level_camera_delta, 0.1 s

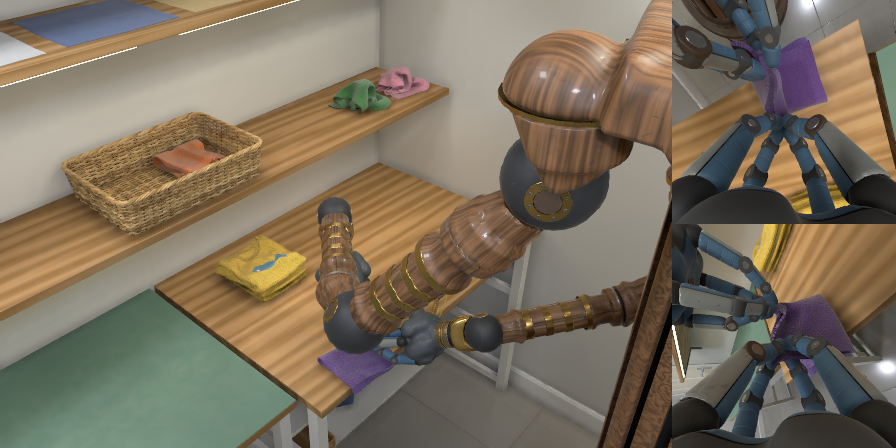R 66 1086 1144, -79 44 43, 16 82 -55, 3, tips 0 -7 180, 13 -1 180, -5 15 180, -19 0 180. L 3 1076 1215, 10 99 -9, -45 -4 -89, 1, tips 0 8 179, 9 -3 178, -3 -13 180, -9 -1 176. Base. Camera 1196, -2 55 83, 100 3 0

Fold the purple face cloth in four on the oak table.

R491505491512492493497t500518489i474501484m505475485r526500485 L492505494501516498499t500467475i458503464m503547460r536500470 B500500500
